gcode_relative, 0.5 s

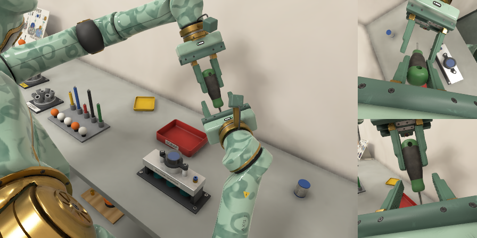R 538 -113 285, 55 83 1, 78 -52 36, 60. L 540 -85 318, 3 -54 -84, -86 42 -30, 32. Base. Camera 80 -455 614, 57 60 -57, 75 -66 5

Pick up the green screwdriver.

T1 G91 G1 X-27.6 Y-38.9 Z-1.8 A-2.8 B3.6 C0.3 S99.6
T2 G91 G1 X-16.6 Y-4.6 Z-4.1 A5.9 B0.3 C0.0 S0.2
